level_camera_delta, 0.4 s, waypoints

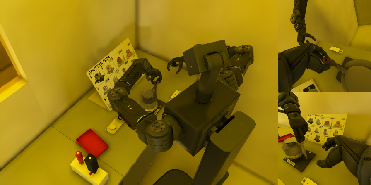R 220 1069 1140, -39 72 -58, -88 -10 46, 42, tips 13 12 104, 20 67 105, 5 67 105, -8 34 56, -18 33 50. L 104 1070 1037, 0 100 0, -89 0 -45, 17, tips 12 -24 104, 21 -57 106, 4 -51 104, -8 -35 47, -18 -35 43. Base. Camera 1249, 0 75 66, 100 0 0

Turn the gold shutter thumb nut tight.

R501499498500500500501t500500500i500500500m500499500r500500501l500500500 L503499497500502500483t495494498i499504499m501501500r499500500l500500500 B500500500
